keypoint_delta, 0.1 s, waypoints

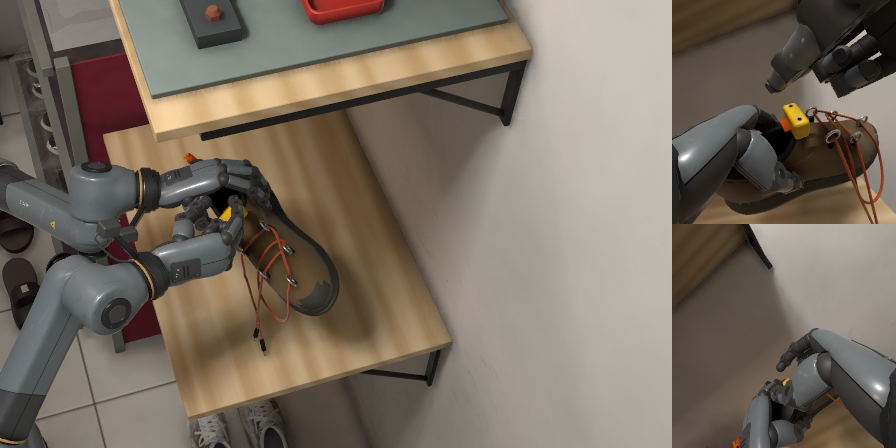R -94 1242 930, 18 23 96, 98 -6 -18, 11, tips 17 27 124, 25 66 125, 6 44 75, -13 41 66. L -61 1335 984, 71 70 -10, -67 61 -43, 58, tips 17 -9 124, 27 -81 125, 6 -85 125, -16 -88 121. Camera 1558, 4 81 59, 100 -5 0

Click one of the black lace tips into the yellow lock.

R510511433496500501505499499t500498500i501501500m500500500r500500499 L498498500519486508497498492t506449483i500528494m500515498r495507500
